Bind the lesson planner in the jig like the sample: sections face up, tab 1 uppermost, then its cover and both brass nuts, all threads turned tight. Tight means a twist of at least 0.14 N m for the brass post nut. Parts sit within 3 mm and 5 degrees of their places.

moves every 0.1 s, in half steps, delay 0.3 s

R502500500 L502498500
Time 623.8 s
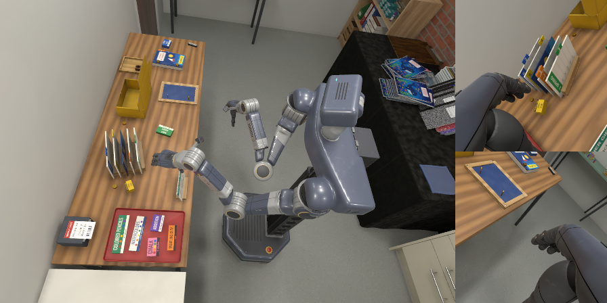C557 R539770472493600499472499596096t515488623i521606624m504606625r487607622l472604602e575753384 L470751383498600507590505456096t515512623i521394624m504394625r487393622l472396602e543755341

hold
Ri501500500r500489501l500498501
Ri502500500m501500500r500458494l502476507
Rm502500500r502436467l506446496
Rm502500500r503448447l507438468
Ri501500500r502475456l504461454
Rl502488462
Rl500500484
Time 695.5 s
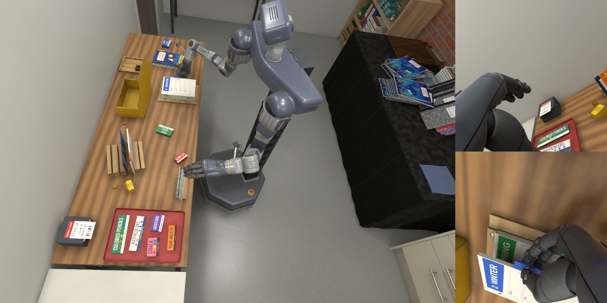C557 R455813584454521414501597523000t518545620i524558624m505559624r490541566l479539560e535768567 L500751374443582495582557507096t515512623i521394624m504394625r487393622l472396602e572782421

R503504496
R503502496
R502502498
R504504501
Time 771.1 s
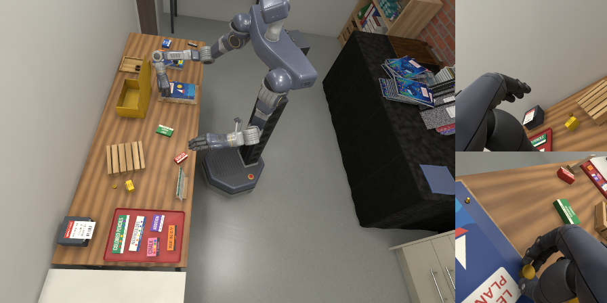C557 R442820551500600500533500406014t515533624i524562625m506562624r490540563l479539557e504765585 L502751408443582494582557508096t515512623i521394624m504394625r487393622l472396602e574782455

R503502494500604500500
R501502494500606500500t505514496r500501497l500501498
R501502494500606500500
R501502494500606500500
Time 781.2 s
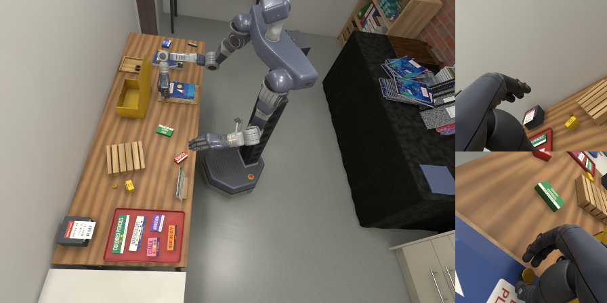C557 R442820550500600501516501401028t517527624i524569625m507570626r490540566l479539560e512771581 L502751408443582494582557508096t515512623i521394624m504394625r487393622l472396602e574782455

Rt496497500
Rt499501500i500497500m500496499
Rt501509500i500490500m500494499
Ri500496500
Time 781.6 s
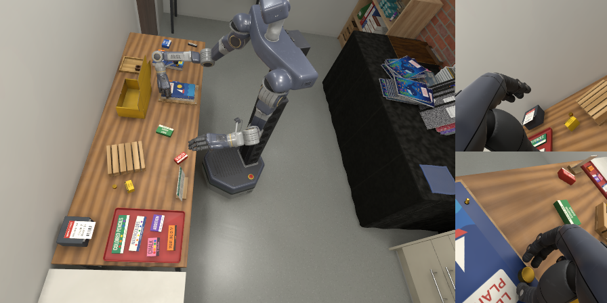C557 R442820551500600500535500406029t514526624i524569625m507569626r490540566l479539560e505767582 L502751408443582494582557508096t515512623i521394624m504394625r487393622l472396602e574782455

Rt501504500i499495500m500495500
Rt501499500i499497500m500496500
Rt501500500i500499500m500499500
Rt501506498i500499499r500500499l500500499
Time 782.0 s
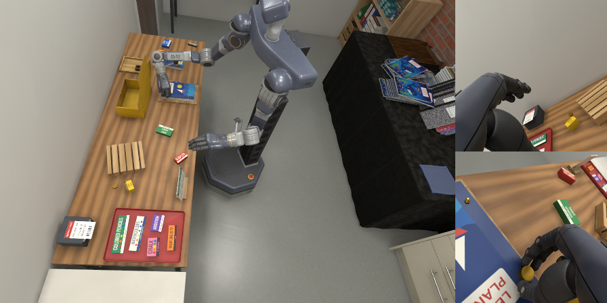C557 R442820551499600500535500406018t515530624i524563625m507564625r490540566l479539560e504767582 L502751408443582494582557508096t515512623i521394624m504394625r487393622l472396602e574782455

Rt501512497i499497499m499498499r500500497l500500497
R502502500500502500500t502516496i499495498m499495498
R502500498500516500500t501514496r500500497
R505500497500534500500i499493498r500500497l501501498
R505502497498564500500t502513496r500500497l501501498e560534497
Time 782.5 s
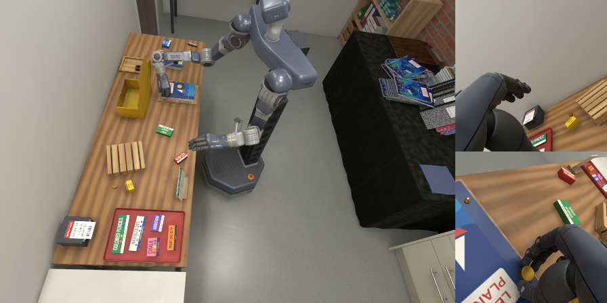C557 R442820551499600500535500406016t515530624i524561625m506562625r490540565l479539558e504767582 L502752408443582494582557508096t515512623i521394624m504394625r487393622l472396602e574782455

R503502496498590500500r500500497l501501498
R503502496500602500500r500500497l500500498
R501504494500606498500
R501504494500606498500t506513496r500501497l500500498
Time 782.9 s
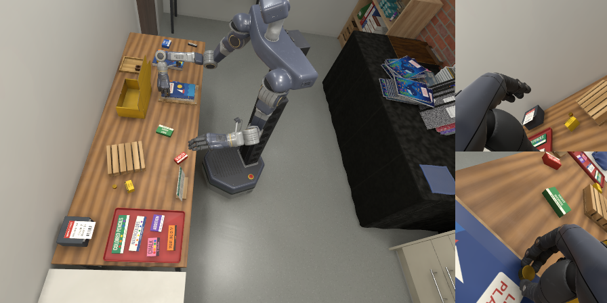C557 R442820551500600500509500400013t512532624i524560625m506561624r490540561l479540555e512771582 L502751408443582494582557508096t515512623i521394624m504394625r487393622l472396602e574782455

R501504496500606500500
R501504496500604500500t508514496l500501498
R503504496500600500500
R503504496500594500500r499501499
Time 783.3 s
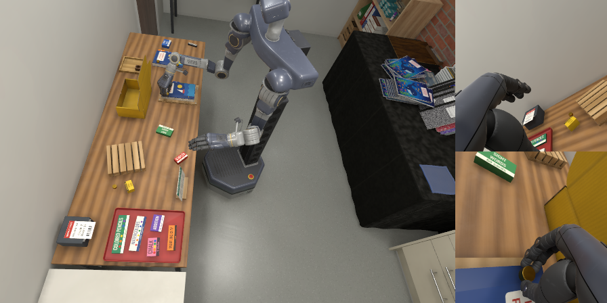C557 R442820551500600500438501422013t511532623i524559625m506560624r491540559l479540553e531780572 L502751408443582494582557508096t515512623i521394624m504394625r487393622l472396602e574782455

R503504496502588500500
R503506496502586500500
R503506496500586500500t508514496m500496498r500502499
R502506498500588500500
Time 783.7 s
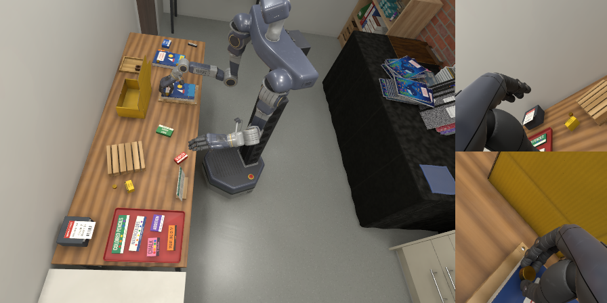C557 R442820551500600500401500484013t511532623i524559625m506561624r490541557l479541551e544782561 L502752408443582494582557508096t515512623i521394624m504394625r487393622l472396602e574782455

R502506500502596498500
R502506500502602498500
R502506502502606498500e391480507
R504504503502604498500t505512497m500493498
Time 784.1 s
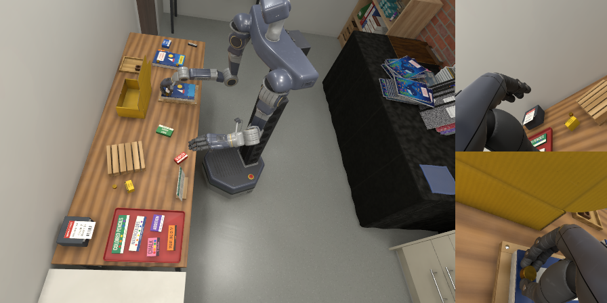C557 R442820550499600499411500546013t513533623i524559625m506562624r490543556l478541551e541782562 L502751408443582494582557508096t515512623i521394624m504394625r487393622l472396602e574782455

R504504501500572498500
R504504499500530498500
hold
hold
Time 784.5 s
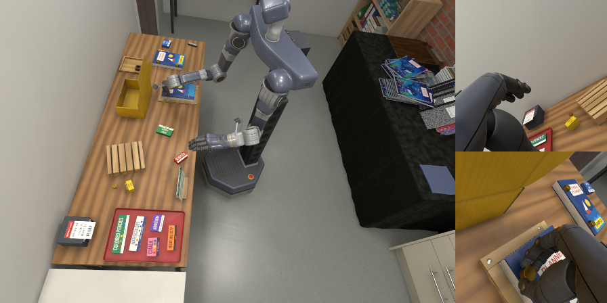C557 R442820550499600500467499594013t515533624i524559624m505562624r490543556l478541551e519778564 L502752408443582494582557508096t515512623i521394624m504394625r487393622l472396602e574782455

R504504501498498498500t502510497i499495499m500495498
R504504501498490498500t501504499i499498499m500498499
R504504501498478500500t499500500i500501500m500501500
R504504501498462500500t499498500i500502500m500502500
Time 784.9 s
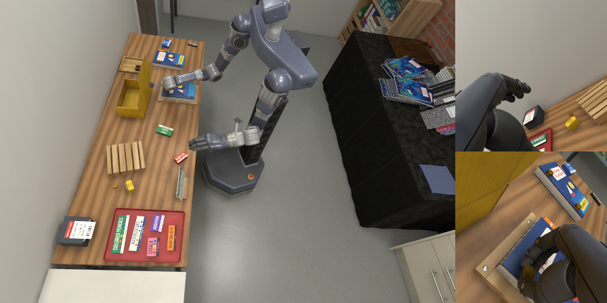C557 R442820550499600501480499598012t516533624i524560625m505561625r490543556l478541551e516777562 L502751408443582494582557508096t515512623i521394624m504394625r487393622l472396602e574782455

R504504501498434500500t499497500i500503500m500504500
R502504498498408500500t499496500i500504500m500505500
R503504496498400500500t499495500i500507501m500506501r500498504l500500502
R502504498498404500500t499495500i501507501m501506501r500499504l500499503
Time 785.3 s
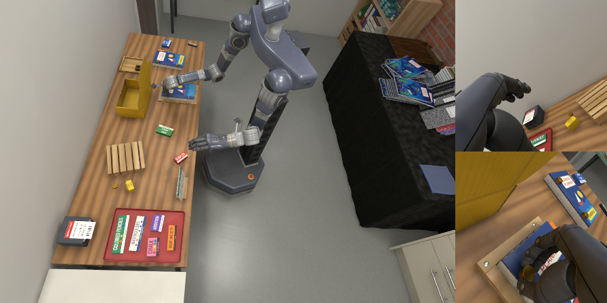C557 R442820550500600500464500593016t517531624i524561625m505562625r490543556l478541551e521779564 L502752408443582494582557508096t515512623i521394624m504394625r487393622l472396602e574782455

R502504500498408502500i501507501m501505501r500498507l500498506
R502504498498410502500t499499500i501507501
R502504500500412502500m501503501r500500504l500500503
R502504500498412502500m501503501r500500502l501500502
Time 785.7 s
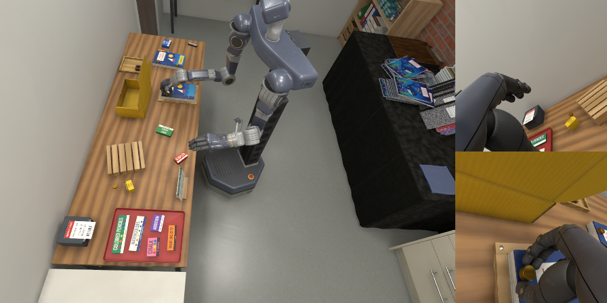C557 R442820551501600500413501549026t516526624i523566625m505567625r490542559l478541553e539782563 L502751408443582494582557508096t515512623i521394624m504394625r487393622l472396602e574782455

R502502500498412500500r500500502
R502502500498406500500t500502500i500501500m500501500r500499502l501499502e457496541
R502502500498398500500t500507499i500497500m500497500r500499500l501500500
R501502504498396502500t501511498i499494499m499495499r500500497l500500498
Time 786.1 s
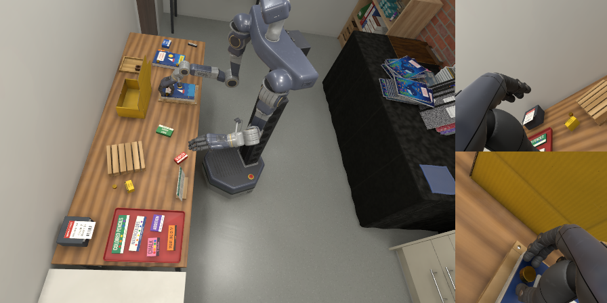C557 R442820551500600500401500485031t515525624i524571625m507570625r490541564l478540558e544783561 L502752408443582494582557508096t515512623i521394624m504394625r487393622l472396602e574782455

R502502502498394502500t500512497i499493499m500494499l501500497
R501502504498394502500t499507498i500496499m500497499r500500497
R498500502498396502500t497503499i500499500m500499500r500500497l501500498
R496500501498396500500t496499500i500501500m500502500l500500498
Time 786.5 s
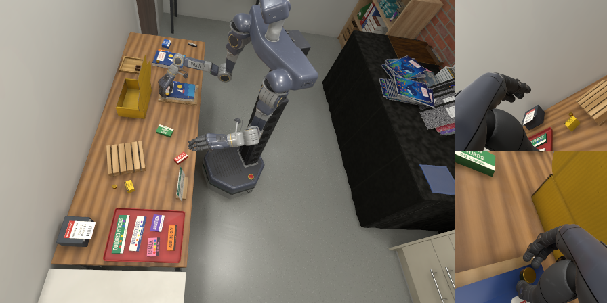C557 R443820550500600501436501423024t517529624i524570625m506567625r490540564l479539558e532781571 L502751408443582494582557508096t515512623i521394624m504394625r487393622l472396602e574782455

R496498501498402500500t495494502i500504501m500504502r500501498l500501498
R496498499498438502500r500501501l500501501
Rt495492502i501502501m500503501r500500503l500500503
Rt495493501l500499502
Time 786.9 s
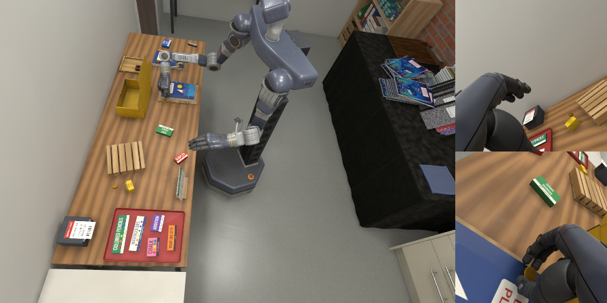C557 R443821551500600501509501400017t520533623i523566625m506564624r490540561l479539555e512771582 L502751408443582494582557508096t515512623i521394624m504394625r487393622l472396602e574782455

Rt495493501l500500502
Rt497503500i500495500m500496500r500500503l500500503
Rt499505500i500494500m500495500
Rt500506500i500494500m500495500
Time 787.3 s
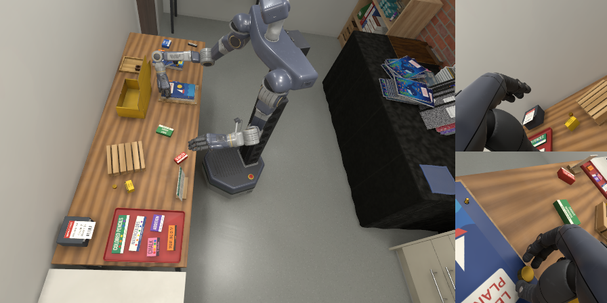C557 R442820551500600500535500406026t517528624i524569626m506568625r491540563l479539557e504766583 L502752408443582494582557508096t515512623i521394624m504394625r487393622l472396602e574782455

R502502500t500506500i500494500m500495500
Rt500504500i500497500m500498500
Rt500506498i499497499m500498499l500500499
Rt500511496i499495498m500497498r499500498l500500498
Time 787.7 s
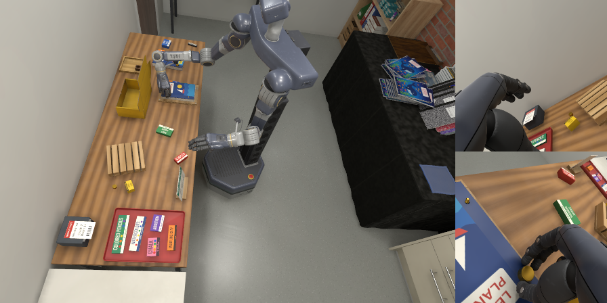C557 R442820551500600500535500406020t515528625i524564626m506564625r491540566l479539560e504766583 L502751408443582494582557508096t515512623i521394624m504394625r487393622l472396602e574782455

Rt501515495i498493497m500494497r500500497l501500497
R502502498500502500500
R502502498500516500500i499493498r500500497l501501497
R502502498500538500500r500500497
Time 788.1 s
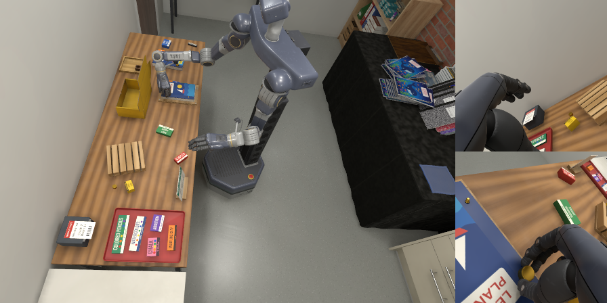C557 R442820551500600500535500406015t515531624i524561625m506561624r490540565l479539558e504766583 L502752408443582494582557508096t515512623i521394624m504394625r487393622l472396602e574782455

R503502496500568500500l500500498e564536496
R503504496498592500500t504514496r500500497l500500498
R503504496498602500500
R503504496500606500500t507514496r500501497l500501498
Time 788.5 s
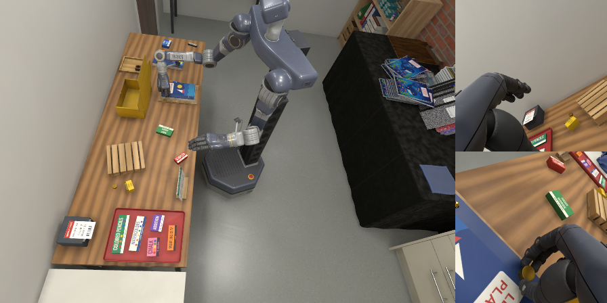C557 R442820551500600501516501401014t513532624i524560625m507561624r490540561l479540555e508769583 L502751408443582494582557508096t515512623i521394624m504394625r487393622l472396602e574782455

R501504494500606500500
R503506494500606500500
R503506494500602500500t509514496r499501499l500501498
R503506496500598500500
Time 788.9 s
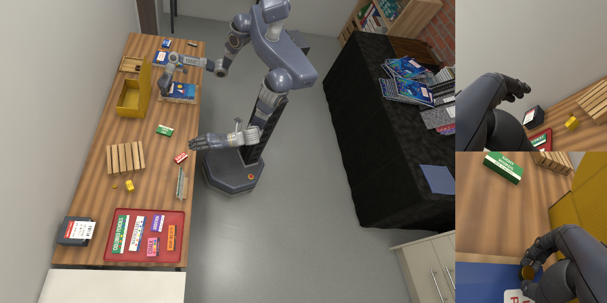C557 R442820551500600500444500417013t511532624i524560625m507561624r491541558l479541553e527779575 L502751408443582494582557508096t515512623i521394624m504394625r487393622l472396602e574782455

R503506496500594500500
R500506500500590500500t511514496m499494498r500501499
R502506498500586498500
R502506498502588498500
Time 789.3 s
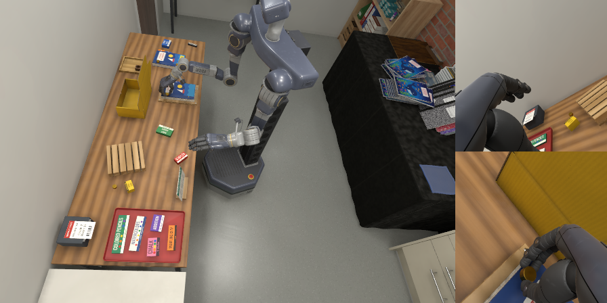C557 R442820551500600500403500477013t512532624i524559625m506562625r490542557l478542551e542782562 L502752408443582494582557508096t515512623i521394624m504394625r487393622l472396602e574782455

R502506498502590500500
R502506500502596500500
R504506503502602498500t501511497
R506506503502606498500t497509498
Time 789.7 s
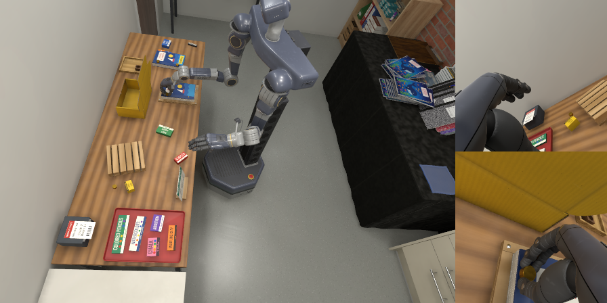C557 R442820550500600500408500540013t516533624i524559625m505561625r490542556l478542551e542782562 L502752408443582494582557508096t515512623i521394624m504394625r487393622l472396602e574782455

R506504503500602498500
R508504502500568498500t496509497i499498499
R508504500500528498500t496511496i499497499m500493497
hold
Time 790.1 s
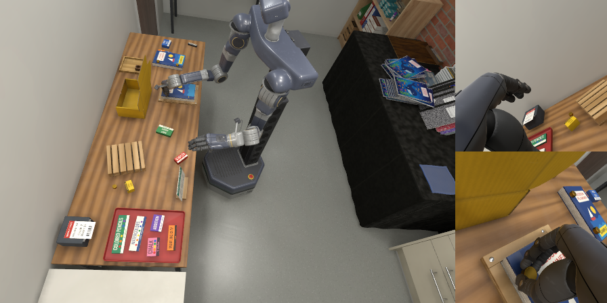C557 R441820550499600500460499592009t520535624i524557624m505562624r490542556l478542551e524780564 L502752408443582494582557508096t515512623i521394624m504394625r487393622l472396602e574782455

hold
R508504502t496510497
hold
Rt495508498m500493498
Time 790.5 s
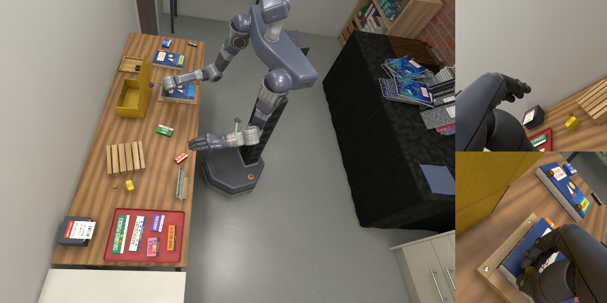C557 R441820550499600500479499598010t519535624i524557624m505562625r490542556l478542551e516777562 L502752408443582494582557508096t515512623i521394624m504394625r487393622l472396602e574782455

Rt498504499i500499500m500497499
Rt501500500i500501500m500501500
Rt501498500i500502500m500502500
Rt500497500i500504500m500503500
Rt499496499i500505500m500504500
Rt498493500i500509501m500507501r500500503l500499503
Rt497494500i500511501m501508501r500499504
Rt497495501i499511502m501508502r500497504l501498506
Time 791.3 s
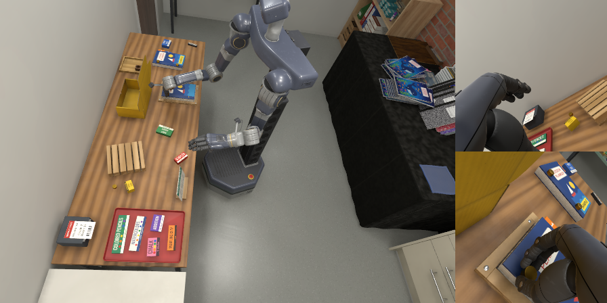C557 R442820550499600500479500598013t520533624i524559624m505564624r490542556l478542551e516777562 L502752408443582494582557508096t515512623i521394624m504394625r487393622l472396602e574782455

Rt497498501i499510502r500498505l500499503
Rt498499500m501505501r500500504
R502504502498486500500i500507501r500500504l500500502
R501506504498468498500m501504501
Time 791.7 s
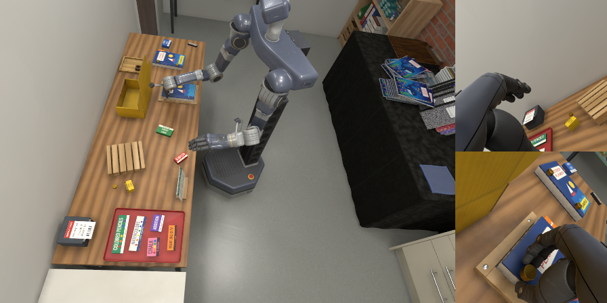C557 R442820550499600500479500598027t517526624i524567624m506570624r490541560l478540554e516777562 L502752408443582494582557508096t515512623i521394624m504394625r487393622l472396602e574782455

R503506505498440500500i501506501m500502501r500500502
R504506503498412500500i502505501l500500502
R502506500498402500500i502503501m500501501r500500501
R502506498498402500500i502501501m500500501
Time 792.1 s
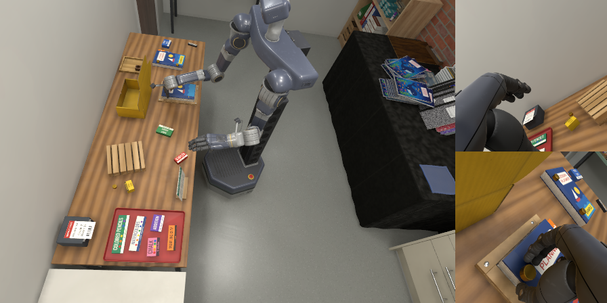C557 R442820550500600500469500595031t515525624i522570625m507573625r490540565l478540557e519778563 L502752407443582494582557508096t515512623i521394624m504394625r487393622l472396602e574782455

R503506496498406500500i501499501l501499501
R502506498498410500500i501497500m500499500
R503506496496412499500i501496500
R503506494496414499500i501495500m500499500
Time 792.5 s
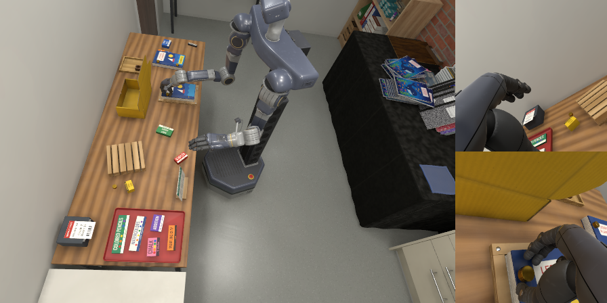C557 R443820551500600500416500554033t515525624i524574626m507574626r490540566l478540559e538782563 L502751408443582494581557508096t515512623i521394624m504394625r487393622l472396602e574782455

R502506498498414500500i501496500m500499500
R504506501498410500500i501497500m500499500
R504504501498402500500i501498500
R502504500498396500500i500499499e431488562
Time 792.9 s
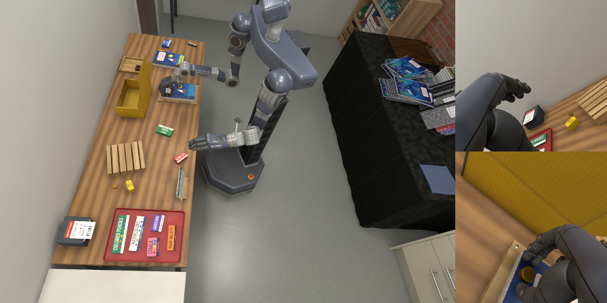C557 R442820551500600500400500493031t515525624i524571626m506572626r490540566l479539560e545782560 L502752408443582494582557508096t515512623i521394624m504394625r487393622l472396602e574782455

R502502502498394500500t499499501i499500500
R501502506498394500500t498498501i499501500
R502502502498392500500i499501500m500502501
R501502504498394502500t496497500m500499500
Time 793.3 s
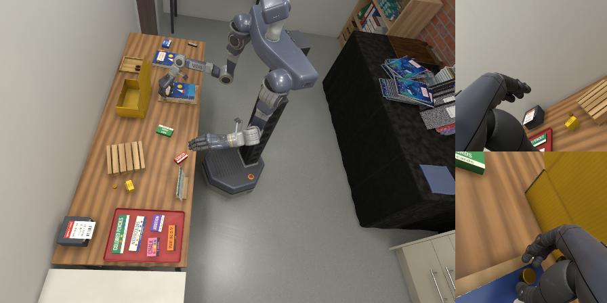C557 R442820550500600500429500429028t517526624i525568626m506570625r490540566l479539560e534781568 L502752408443582494582557508096t515512623i521394624m504394625r487393622l472396602e574782455

R500502502498394502500m500498500
R500502502498422500500t495496500
R500502502498464500500
Rt496496501
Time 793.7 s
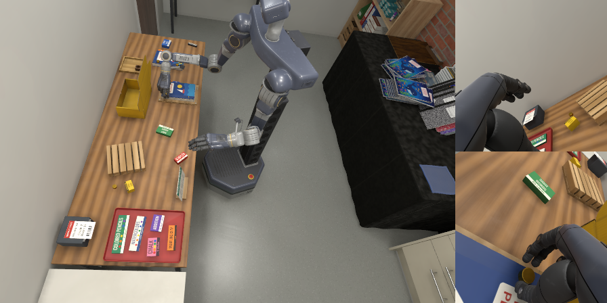C557 R443820551500600501500501400028t518527624i524569625m506571626r490540566l479539560e514773580 L502751408443582494582557508096t515512623i521394624m504394625r487393622l472396602e574782455

Rt496496501
Rt497497501i500499500m500499500
Rt500505500i500495500m500494500
Rt501506500
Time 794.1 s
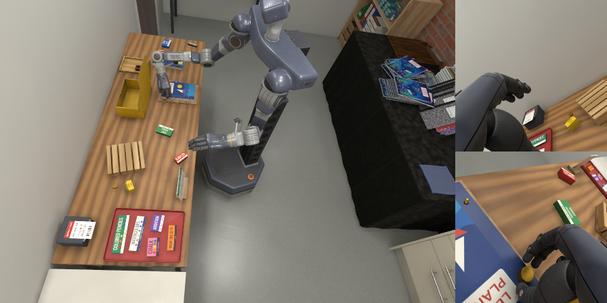C557 R442820551500600500535500406029t515525624i524569625m506569626r490540566l479539560e505767582 L502752408443582494582557508096t515512623i521394624m504394625r487393622l472396602e574782455

Rt501506500i500495500m500494500
Rt500507500i500495500m500495500
Rt500507499i500495500
Rt500504499i500499500m500499500
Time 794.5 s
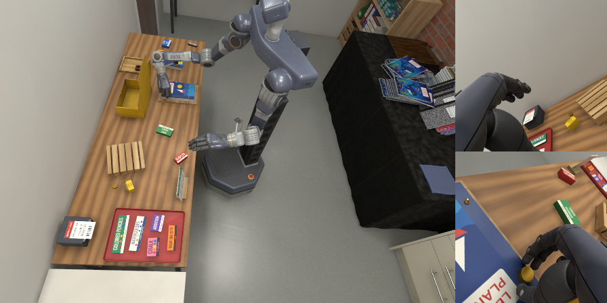C557 R442820551500600500535500406024t515526625i524565625m506565626r490540566l479539560e504767582 L502752408443582494582557508096t515512623i521394624m504394625r487393622l472396602e574782455

Rt501507498i500498499m500498498r500500499l500500499
Rt501511497i499496498m500495497r500500497l500500498
Rt501516495i499493497m500494497l501500497
Rr500500497
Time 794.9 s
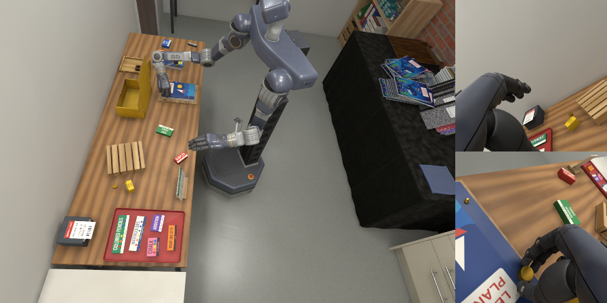C557 R442820551500600500535500406017t515529625i524562626m506561626r490540566l479539560e504767582 L502752408443582494582557508096t515512623i521394624m504394625r487393622l472396602e574782455

R504502499500510500500t501514496m499494498r500500497l501501497
R504502499500528500500r500500497
R504502499498556500500r500500497l500500498
R503504496498584500500t503513496r500500497l500500498
